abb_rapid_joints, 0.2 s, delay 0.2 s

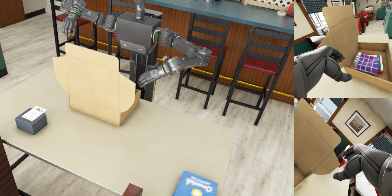R joints 132 71 -99 125 79 -67 48, 483 -228 437, 33 7 -94, 92 20 34, 56, tips 12 5 105, 17 73 105, 3 74 106, -10 74 103, -23 76 91. L joints 85 71 -77 94 128 -64 -18, 500 262 288, -22 -41 -89, -73 67 -13, 50, tips 13 -8 104, 17 -71 105, 3 -71 105, -10 -71 103, -23 -73 91. Torso joints 730. Base. Camera 1625 702 1031, -77 -28 -58, -41 91 9
T_ROB_R: MoveAbsJ [132.0,70.9,-98.8,125.2,78.8,-66.5,48.0], vmax, fine, tool0;
T_ROB_R: g_MoveTo 55.5;
T_ROB_R: Set_thumb [12.1,5.2,104.8];
T_ROB_R: Set_index [17.4,73.1,105.4];
T_ROB_R: Set_middle [3.3,73.6,105.7];
T_ROB_R: Set_ring [-10.3,74.4,102.5];
T_ROB_R: Set_little [-22.9,75.7,91.5];
T_ROB_L: MoveAbsJ [84.8,71.0,-76.7,94.2,127.9,-64.4,-18.4], vmax, fine, tool0;
T_ROB_L: g_MoveTo 49.8;
T_ROB_L: Set_thumb [12.8,-8.2,104.4];
T_ROB_L: Set_index [17.3,-70.6,105.4];
T_ROB_L: Set_middle [3.1,-70.7,104.9];
T_ROB_L: Set_ring [-10.2,-70.6,102.6];
T_ROB_L: Set_little [-23.0,-72.6,91.5];
Set_torso [730.3];
Set_base [0.0,0.0,0.0];

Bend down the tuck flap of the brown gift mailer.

T_ROB_R: MoveAbsJ [130.8,55.0,-96.5,117.2,71.5,-66.0,59.5], vmax, fine, tool0;
T_ROB_R: Set_thumb [12.1,4.9,104.8];
T_ROB_R: Set_index [17.3,73.2,105.4];
T_ROB_R: Set_middle [3.4,73.9,105.9];
T_ROB_R: Set_ring [-10.3,74.2,102.5];
T_ROB_R: Set_little [-22.8,75.7,91.7];
T_ROB_L: MoveAbsJ [86.6,69.4,-75.8,83.8,130.1,-66.6,-7.2], vmax, fine, tool0;
T_ROB_L: g_MoveTo 49.9;
T_ROB_L: Set_thumb [12.9,-8.1,104.4];
T_ROB_L: Set_index [17.2,-70.8,105.4];
T_ROB_L: Set_middle [3.2,-70.9,104.9];
T_ROB_L: Set_ring [-10.2,-70.8,102.6];
T_ROB_L: Set_little [-22.9,-72.5,91.5];
Set_base [-0.1,-0.2,0.0];
